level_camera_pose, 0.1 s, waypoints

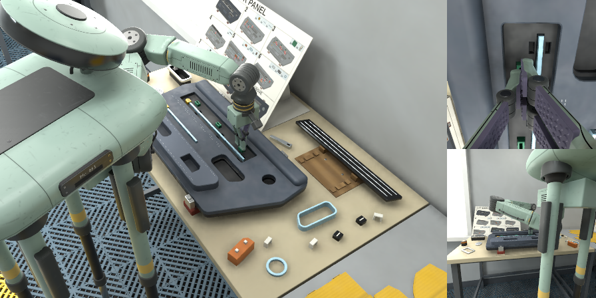R 61 1009 1087, 0 100 0, -84 0 -54, 0. Base. Camera 1903, 0 69 72, 100 0 0
R515752522500600500416500446000 B500500500

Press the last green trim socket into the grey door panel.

R517744520500600500416500446024
